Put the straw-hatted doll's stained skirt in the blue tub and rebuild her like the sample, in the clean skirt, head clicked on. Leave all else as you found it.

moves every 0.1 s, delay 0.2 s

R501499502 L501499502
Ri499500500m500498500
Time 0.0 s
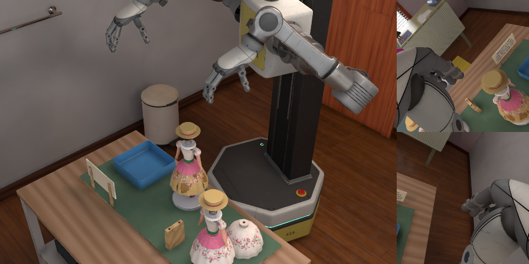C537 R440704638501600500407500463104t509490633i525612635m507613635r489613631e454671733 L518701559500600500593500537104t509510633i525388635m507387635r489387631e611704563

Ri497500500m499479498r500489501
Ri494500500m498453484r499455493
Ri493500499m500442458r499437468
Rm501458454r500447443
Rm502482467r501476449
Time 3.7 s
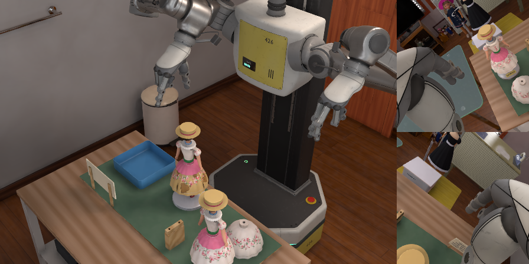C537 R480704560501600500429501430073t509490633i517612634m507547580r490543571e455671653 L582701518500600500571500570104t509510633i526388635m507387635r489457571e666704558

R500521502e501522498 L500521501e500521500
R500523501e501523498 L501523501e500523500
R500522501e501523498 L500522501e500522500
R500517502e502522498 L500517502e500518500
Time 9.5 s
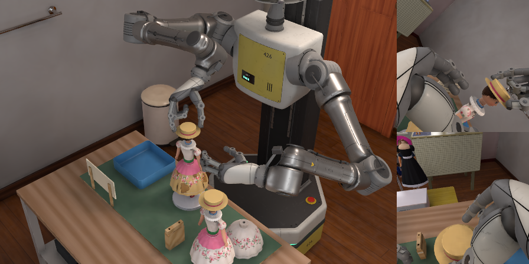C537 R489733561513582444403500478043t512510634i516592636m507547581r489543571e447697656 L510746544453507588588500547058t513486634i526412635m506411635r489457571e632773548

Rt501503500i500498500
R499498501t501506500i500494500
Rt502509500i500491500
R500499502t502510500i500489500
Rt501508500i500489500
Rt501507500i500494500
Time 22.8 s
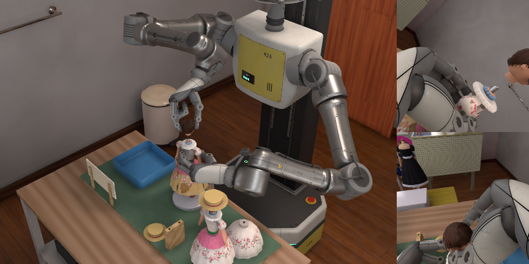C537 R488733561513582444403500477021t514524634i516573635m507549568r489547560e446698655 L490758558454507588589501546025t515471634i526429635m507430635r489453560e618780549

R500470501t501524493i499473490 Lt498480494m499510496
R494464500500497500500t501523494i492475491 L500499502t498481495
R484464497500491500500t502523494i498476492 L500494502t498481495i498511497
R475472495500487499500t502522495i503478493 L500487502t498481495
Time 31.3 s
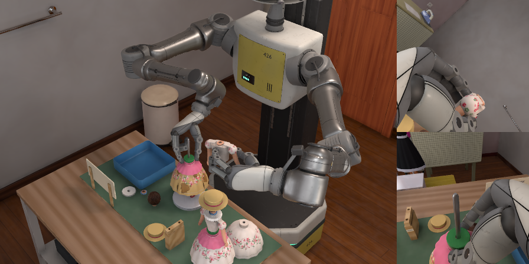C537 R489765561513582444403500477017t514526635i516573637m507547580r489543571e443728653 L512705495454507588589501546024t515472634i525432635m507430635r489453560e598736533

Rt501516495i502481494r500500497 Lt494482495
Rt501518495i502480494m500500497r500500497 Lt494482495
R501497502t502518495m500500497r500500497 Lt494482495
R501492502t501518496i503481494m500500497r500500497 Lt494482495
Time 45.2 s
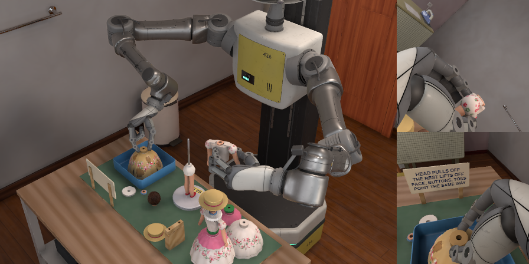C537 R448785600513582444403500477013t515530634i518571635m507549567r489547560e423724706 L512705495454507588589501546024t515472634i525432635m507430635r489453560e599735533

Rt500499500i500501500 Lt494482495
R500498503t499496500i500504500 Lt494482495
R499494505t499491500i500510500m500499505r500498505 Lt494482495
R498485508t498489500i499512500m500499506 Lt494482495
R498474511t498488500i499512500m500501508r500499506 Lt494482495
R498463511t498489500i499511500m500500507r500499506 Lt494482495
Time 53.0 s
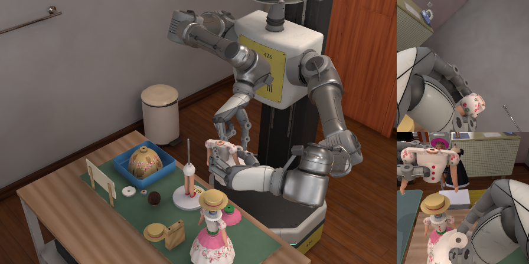C537 R519719525520581446407500464012t515528634i517565635m507549568r489546560e484682633 L512705495454507588589501546024t515472634i526432635m508430635r489453560e599735533

R466495541501504500500t501520495 Lt494482495
R465499542501505500500t501520495 Lt494482495
R466501542501505500500t501520494 Lt494482495
R466501542501504500500t501520494e466502529 Lt494482495
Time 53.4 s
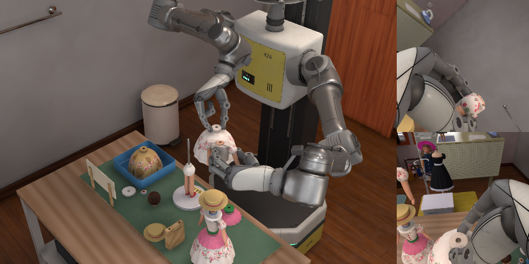C537 R503716544516581444404500472012t515528634i517565635m507549568r489546560e468677646 L512705495454507588589500546024t515472634i526432635m508430635r489453560e599735533

R468504539501504500500t501520494 Lt494482495
R472513534501504500500t501519494 Lt494482495
R481522524t501519494 Lt494482495
R491531512t501519495 Lt494482495
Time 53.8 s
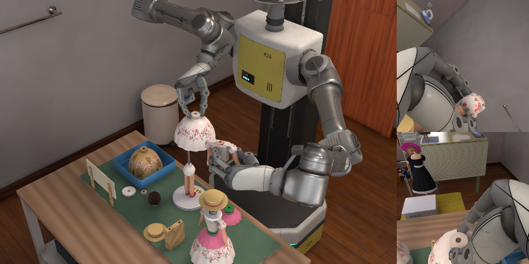C537 R490720560513582444403500477012t515529634i517565635m507549568r489546560e454677659 L512705495454507588589500546024t515472634i526432635m508430635r489453560e599735533

R497535504t501519495 Lt494482495
R500534501t501519495 Lt494482495
R500529501t501519495 Lt494482495
R501520502t501519495 Lt494482495
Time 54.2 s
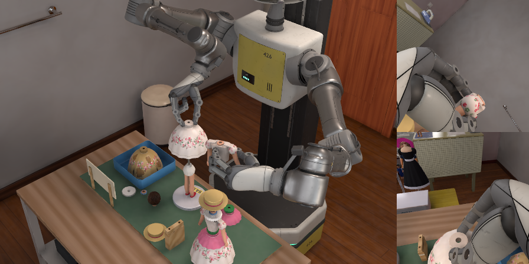C537 R489733561513582444403500477012t515528634i517565635m507549568r489546560e450684659 L512705494454507588589500546024t515472634i526432635m508430635r489453560e599735533

R500511502t501520495 Lt494482495
R500504502t501520495 Lt494482495
Rt501520494 Lt494482495
Rt501520494 Lt494482495
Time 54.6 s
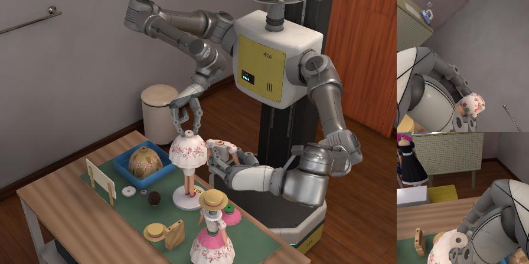C537 R489739561513582444403500477012t515528634i517565635m507549568r489546560e450687658 L512705495454507588589501546024t515472634i526432635m508430635r489453560e599735533

Rt501520494 Lt494482495
R499499501t501519495 Lt494482495
R498500501t501519495i503482494 Lt494482495
R498501501t501519495 Lt494482495
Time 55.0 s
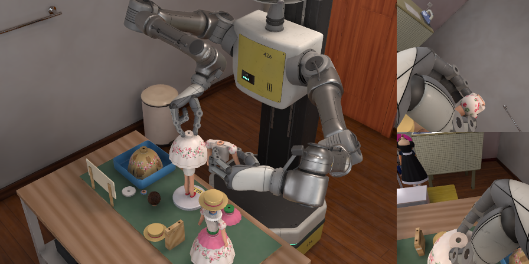C537 R488739561513582444403500477012t515529634i517565635m507549568r489546560e450687658 L512705495454507588589501546024t515472634i526432635m508430635r489453560e599735533

R499502501t501519494 Lt494482495
R500504502t501519494 Lt494482495i500504499
R500506502t501519494 Lt494482495m498512495
R500507502t501519495 Lt495482495
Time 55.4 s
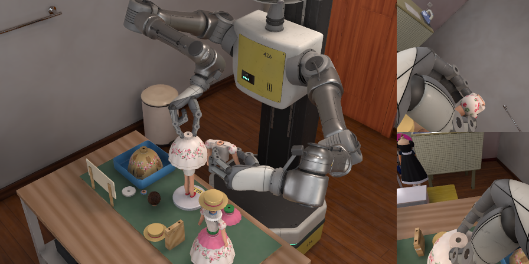C537 R488740561513582444403500477012t515529634i517566635m507549568r489546560e449687658 L512705495454507588589501546024t515472634i526432635m508430635r489453560e599735533

R500508501t501518495i503481493 Lt495482495
R500510501t501518495 Lt495482495
R500515502t501519495 Lt495482495
R500521502t501519495 Lt494482495
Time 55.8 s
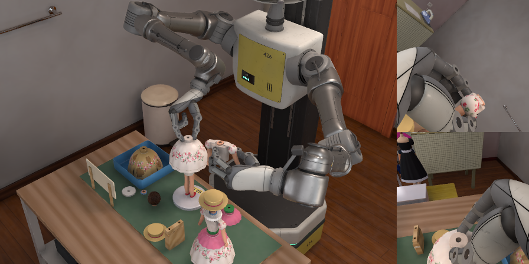C537 R488744561513582444403500477012t515529634i517566635m507549568r489546560e449689657 L512705495454507588589501546024t515472634i526432635m506430635r489453560e599735533

R500526501t501519495 Lt494482495
R500528501t501519494 Lt494482495
R500528502t501519494 Lt494482495
R500526502t501519494 Lt494482495
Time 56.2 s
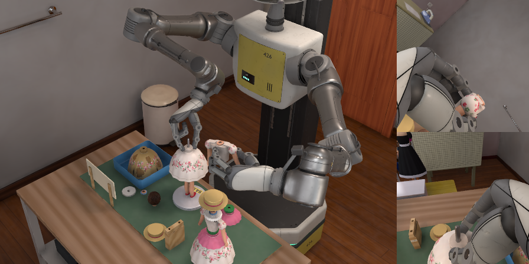C537 R488756561513582444403500477012t515529634i517565635m507549568r489546560e448695655 L512705495454507588589500546024t515472634i526432635m506430635r489453560e599735533

R500521501t501519494 Lt494482495
R500516502t501519495 Lt494482495
R500511502t501519495 Lt494482495
R500505501t501519495 Lt494482495
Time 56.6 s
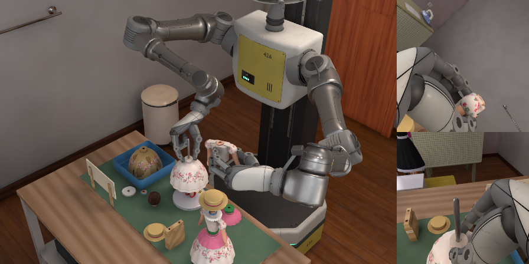C537 R488766561513582444403500477012t515529634i517566635m507549568r489546560e448701652 L512705495454507588589500546024t515472634i526432635m506430635r489453560e599735533

Rt501519495 Lt494482495
R500500502t501519494 Lt494482495
Rt501519494 Lt494482495
Rt501519495 Lt494482495
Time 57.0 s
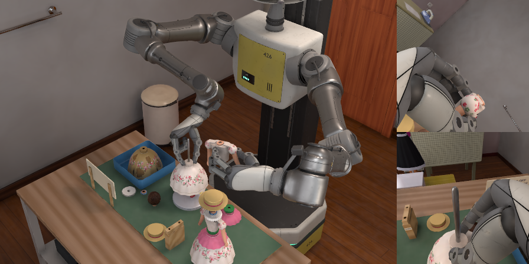C537 R488767561513582444403500477012t515529634i517566635m507549568r489546560e448702652 L512705495454507588589501546024t515472634i526432635m506430635r489453560e599735533

Rt501511498i502490497 Lt494482495
Rt500501500i500499500 Lt494482495
R500500501t500499500i500501500 Lt494482495
Lt494482495
Rt500499500i500501500 Lt494482495
Lt494482495
R500498503t499496500i499504500 Lt494482495i499505499
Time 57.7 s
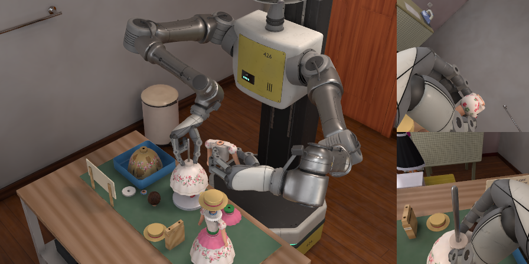C537 R488768561513582444403500477016t515526634i517568636m507549568r489546560e448702652 L512705495454507588589500546024t515472634i526432635m506430635r489453560e599735533

R499493506t499492500i500511500m500499505r500498505 Lt494482495
R498484509t499490500i500514500m500499504r500497507 Lt494482495
R498474511t499492500i500512500m500499508r500498508 Lt494482495
R498463510t500497500m499499508r500499506 Lt494482495
R499454506m499500506 Lt494482495
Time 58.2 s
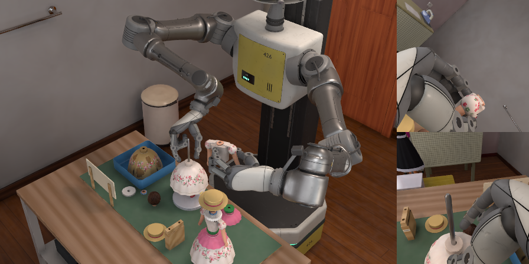C537 R487761564513582444403500477031t513517634i516581636m507547573r489543567e446698655 L512705495454507588589500546024t515472634i526432635m506430635r489453560e599735533

R503449501500501500500t500502500m500500504r500500502 Lt494482495
R508449497m500500502 Lt494482495
R518456491500503500500 Lt494482495
R531469484500505499500 Lt494482495
